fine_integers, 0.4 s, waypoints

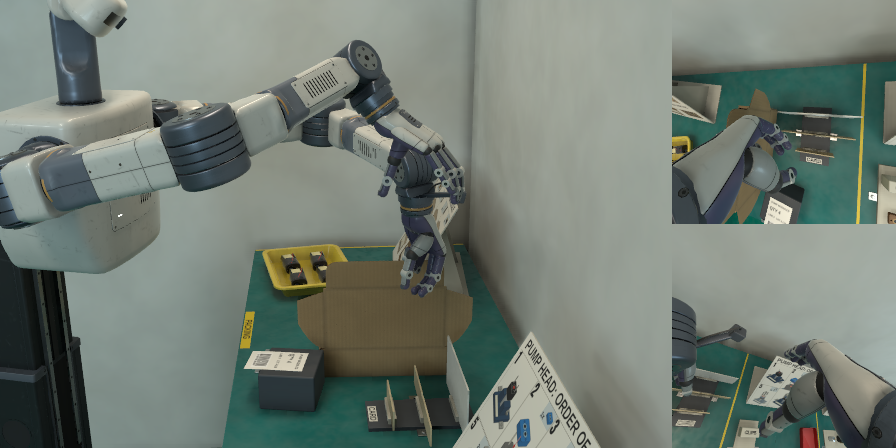R 625 24 472, 0 0 -100, 100 0 0, 96, tips 15 -12 123, 21 106 124, 4 106 125, -13 107 122, -28 104 102. L 594 161 252, -30 -45 -84, -47 -70 54, 26, tips 15 -27 124, 24 -68 125, 6 -67 125, -10 -40 66, -21 -39 60. Base. Camera 825 -1271 846, -24 92 -31, 97 25 -2
62455,2388,47185,22222,22187,14,9600,1497,-1202,12307,2110,10563,12424,396,10632,12533,-1253,10667,12163,-2809,10437,10222,59380,16139,25226,24756,-7528,-2180,2584,1453,-2662,12448,2363,-6759,12517,623,-6732,12537,-980,-3987,6626,-2147,-3879,5976,0,0,0

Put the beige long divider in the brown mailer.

62456,2299,47185,22230,22192,30,9600,1492,-1200,12307,2112,10562,12425,393,10631,12533,-1256,10666,12164,-2811,10436,10223,61010,13506,16560,25007,-13786,-2053,2545,1454,-2668,12449,2361,-6761,12515,625,-6720,12533,-985,-4003,6557,-2103,-3898,5918,2,15,4
